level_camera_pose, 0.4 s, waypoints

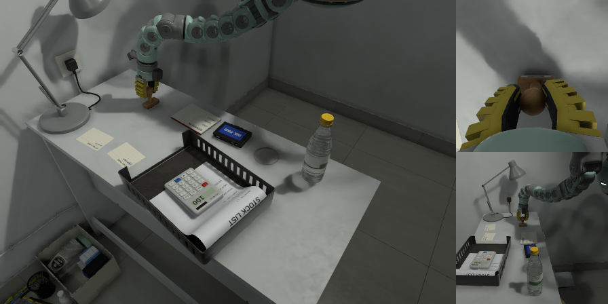R -296 628 980, -17 98 -1, 51 9 85, 28. Camera 687, 0 69 72, 100 0 0
R426657495483598499551509585028

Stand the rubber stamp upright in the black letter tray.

R426652495483598499551510585015
